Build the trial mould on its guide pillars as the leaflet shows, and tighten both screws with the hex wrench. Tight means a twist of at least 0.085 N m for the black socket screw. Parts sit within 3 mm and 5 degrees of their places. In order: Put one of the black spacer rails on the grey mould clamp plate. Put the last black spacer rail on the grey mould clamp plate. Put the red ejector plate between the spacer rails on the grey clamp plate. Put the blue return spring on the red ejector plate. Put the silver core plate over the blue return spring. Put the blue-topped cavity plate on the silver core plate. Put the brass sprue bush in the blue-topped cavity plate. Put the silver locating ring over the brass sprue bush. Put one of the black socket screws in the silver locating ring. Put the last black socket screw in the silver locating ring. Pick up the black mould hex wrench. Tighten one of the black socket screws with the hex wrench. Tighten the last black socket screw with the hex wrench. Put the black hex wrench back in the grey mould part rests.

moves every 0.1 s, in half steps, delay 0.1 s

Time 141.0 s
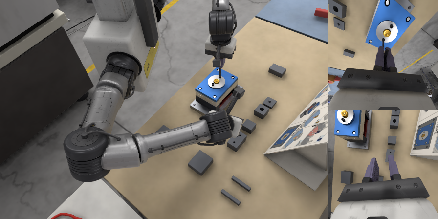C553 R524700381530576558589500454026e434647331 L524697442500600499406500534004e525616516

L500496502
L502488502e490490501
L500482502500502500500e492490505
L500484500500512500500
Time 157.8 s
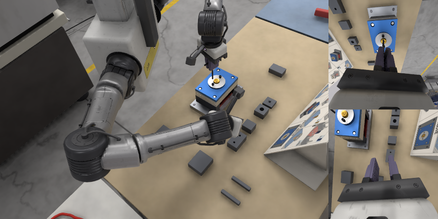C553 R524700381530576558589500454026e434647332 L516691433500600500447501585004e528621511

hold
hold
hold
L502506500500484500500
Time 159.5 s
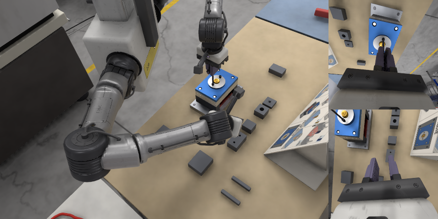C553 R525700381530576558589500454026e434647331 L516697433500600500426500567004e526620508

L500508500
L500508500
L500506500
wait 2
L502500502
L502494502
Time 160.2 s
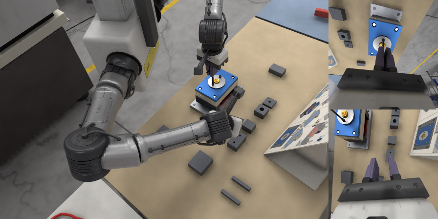C553 R525700381530576558589500454026e434647331 L516698433500600500426500567004e526620508

hold
hold
hold
L500504502
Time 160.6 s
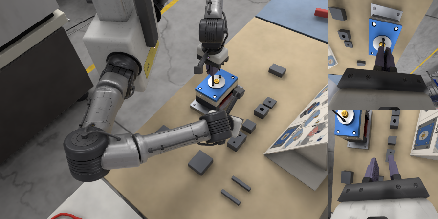C553 R524700381530576558589500454026e434647331 L516697433500600499426500567004e526620509

L500508500
L500510502
L502508502
hold
hold
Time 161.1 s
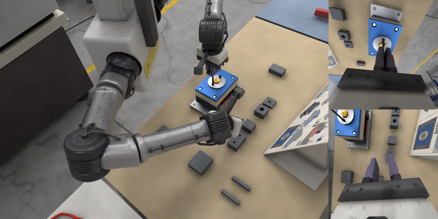C553 R525700381530576558589500454026e434647331 L516698433500600499426500567004e526620508

L500500502
L500494502500504500500
L502494502500520500500
L502498502502532500500
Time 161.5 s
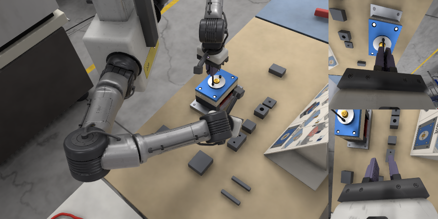C553 R524700381530576558589500454026e434647331 L516697433500600499428500569004e527621509

L500502500502526500500
L500506500
L500508500
L500510502
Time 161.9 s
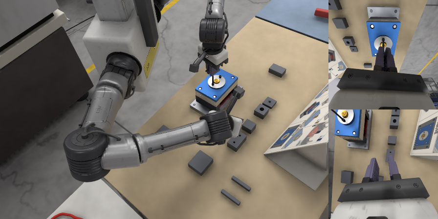C553 R525700381530576558589500454026e434647331 L516697433499600499439500579004e529623509

L500510502
L500510502500500498500
hold
hold
L502500502
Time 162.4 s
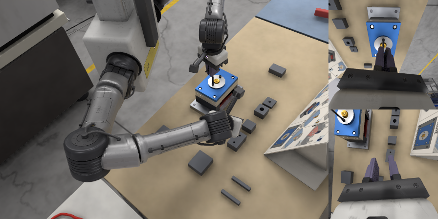C553 R524700381530576558589500454026e434647331 L516698433500600499439501579004e529623509

L502494502502492500500
L500494502502460500500e478476496
L500496502502432498500
L500502502500448498500
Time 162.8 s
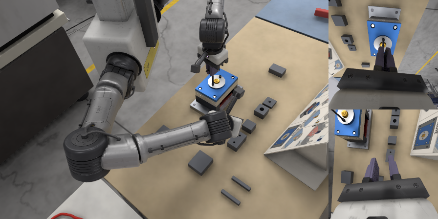C553 R525700381530576558589500454026e434647331 L516697433500600499425500566004e525619508

L500506500500480500500
L502508502
L502510502
hold
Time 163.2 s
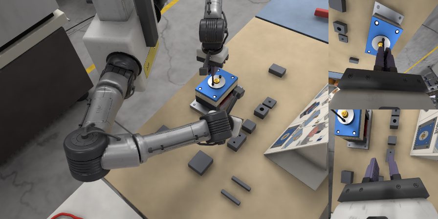C553 R525700381530576558589500454026e434647331 L516697433500600499415500553004e524618508

hold
L500504502
L500500504
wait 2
L502502502
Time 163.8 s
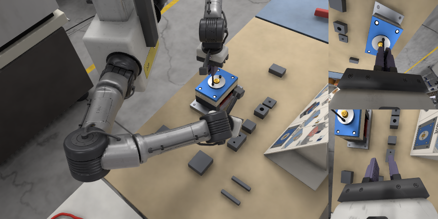C553 R524700381530576558589500454026e434647331 L516697433500600499415501553004e524618508

L502504502
L502508502
L500510502
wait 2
L502510504502482498500
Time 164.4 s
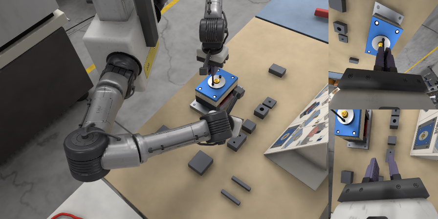C553 R525700381530576558589500454026e434647331 L516697433500600499415500553004e524618508

L502510504502468498500
L502504504502476500500
L502496502
L500488502
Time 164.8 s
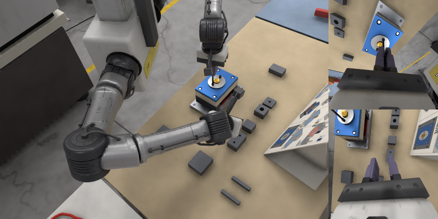C553 R524700381530576558589500454026e434647331 L516697433499600499408500539004e523617508

L500482502502502498500
L500484500500512498500
L500488498500524500500e505500506
L500488498500546500500e515510507
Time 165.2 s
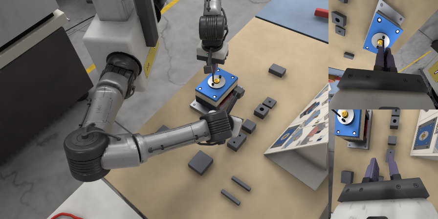C553 R525700381530576558589500454026e434647331 L516694434501600500409501542004e522616509

L498484498500566500500e523520510
L498486498500566500500e525522510
L498490498500554500500e521518506
L500496500500534500500e512512505
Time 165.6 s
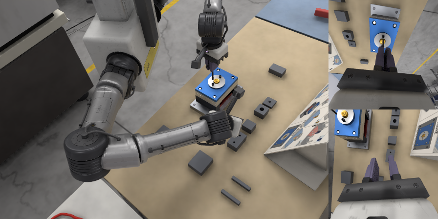C553 R525700381530576558589500454026e434646331 L516691433500600499438501578004e527620511

L500500500500516500500
hold
L500500500500502500500
hold
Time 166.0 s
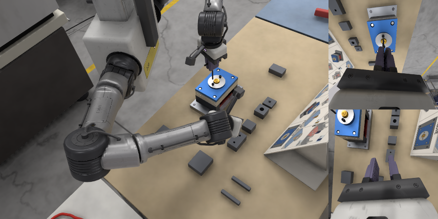C553 R524700381530576558589500454026e434647331 L516691433500600499447501585004e528621511

hold
L500508500500482502500
L502514498500466502500
L502518498500460500500
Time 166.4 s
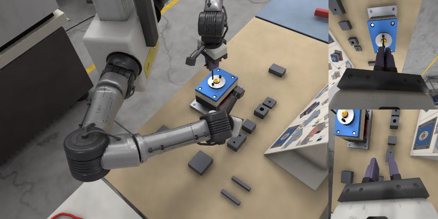C553 R525700381530576558589500454026e434647331 L516692433500600499444500583004e528621511

L500518500500464500500
L500516502500478500500
L500512500
L500508500
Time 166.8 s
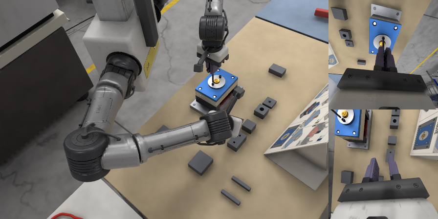C553 R524700381530576558589500454026e434647331 L516695433500600499425500566004e526620509

hold
L500500500
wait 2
L500502500
L500504500
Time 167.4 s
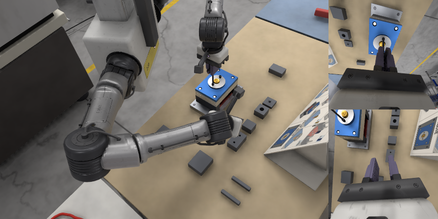C553 R525700381530576558589500454026e434647331 L516696433500600499425500566004e527621509

L500506500
L500508500500498500500
L500508500
L500508500e495496494
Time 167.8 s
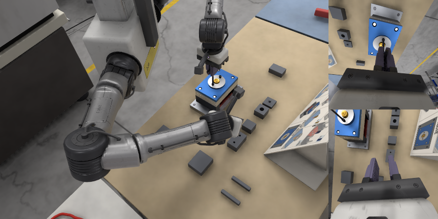C553 R525700381530576558589500454026e434647331 L516698433500600499425500566004e527621509

L500506500
hold
hold
L502498502
L502494502
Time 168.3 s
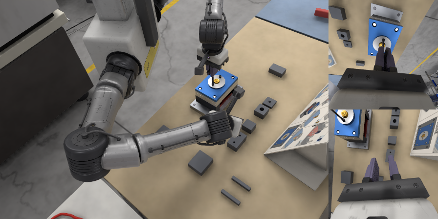C553 R525700381530576558589500454026e434646331 L516698433500600499425500566004e526620508

hold
hold
hold
L500504500
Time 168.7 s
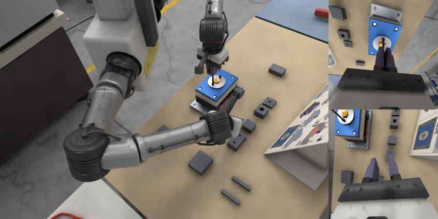C553 R524700381530576558589500454026e434646331 L516697433499600499425500566004e526620509

L500508500
L502510500
hold
hold
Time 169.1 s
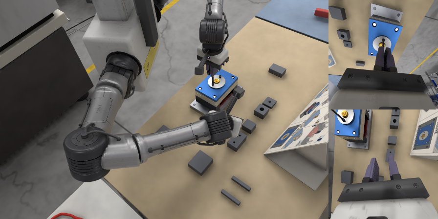C553 R524700381530576558589500454026e434646331 L516698433499600499425500566004e527621508

L500498502
L500494502500504498500
L502494500500520498500
L502496500502534500500
L502502500502526500500
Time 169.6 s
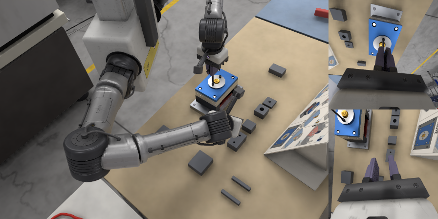C553 R524700381530576558589500454026e434646331 L516697433500600499431500573004e528622509

L500506500
L500508500
L498512500
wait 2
L498506500
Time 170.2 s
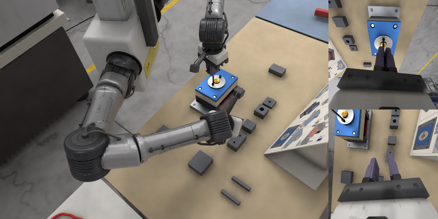C553 R525700381530576558589500454026e434646331 L517697433500600500437500578004e528622509

L498500500
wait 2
L500502500
L500504500
L500508500
L500510500
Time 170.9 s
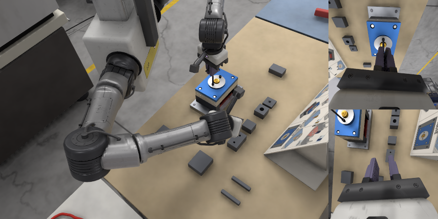C553 R525700381530576558589500454026e434646331 L516697433500600500437500578004e528623509

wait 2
L500502502
L500492502
L502482504
L507474507500502500500
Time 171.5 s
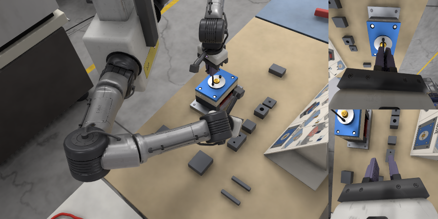C553 R524700381530576558589500454026e434646331 L516696433500600500437500578004e528622510

L518476516498504500500e500492526
L524482526500506500500e503494534
L527486532500506500500
L527490530500506500500
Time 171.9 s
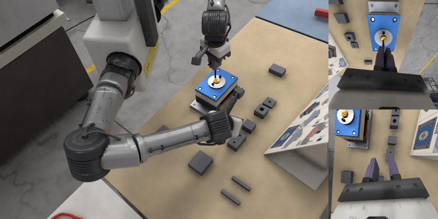C553 R525700381530576558589500454026e434647331 L519692437500600499440500580004e529621514

L520494520
L511500511
L504500504500502500500
hold
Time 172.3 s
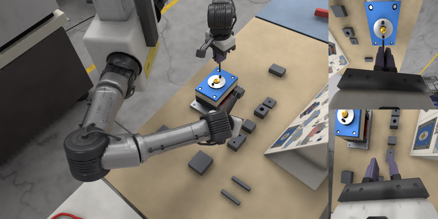C553 R525700381530576558589500454026e434647331 L524691441500600499442500581004e530622520

L500500500
hold
hold
L500506500500474500500
L500514500502448498500
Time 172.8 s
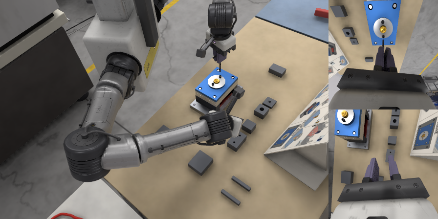C553 R525700381530576558589500454026e434647331 L524691442500600499442501582004e530622520

L500518500502440498500
L500516500500444500500e479480488
L500516500500466500500
L500512500
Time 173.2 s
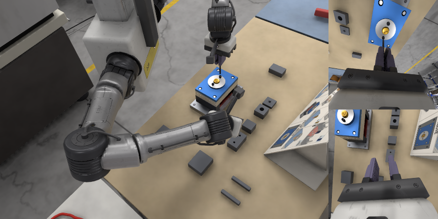C553 R524700381530576558589500454026e434647331 L524694442501600500415500553004e527618517

L500508500
hold
hold
hold
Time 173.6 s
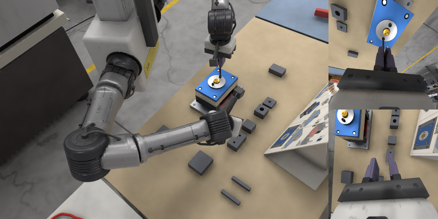C553 R525700381530576558589500454026e434647331 L524696442501600500413501549004e526618516

L500502502
L500506502
L500508500
L500508500
L500508500
